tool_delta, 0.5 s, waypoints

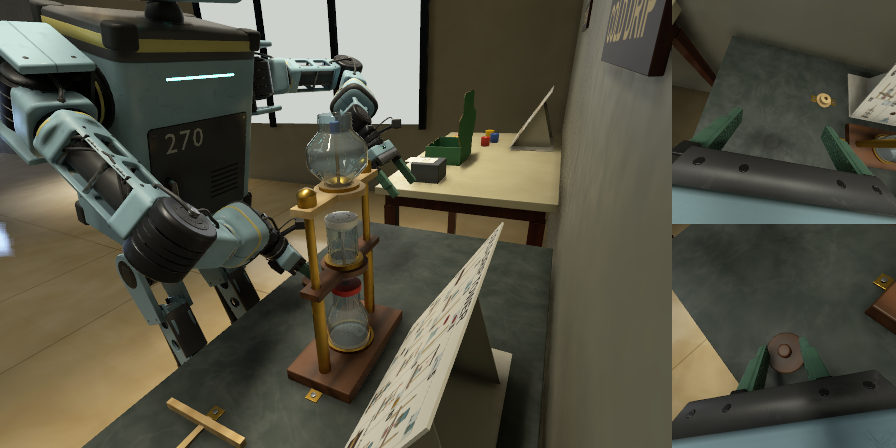R -97 484 823, 56 77 29, 46 0 -89, 42. L 153 294 920, 56 76 -33, -52 0 -86, 110. Base. Camera 519, -3 39 92, 100 7 0

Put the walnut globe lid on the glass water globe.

R500500500500500500458
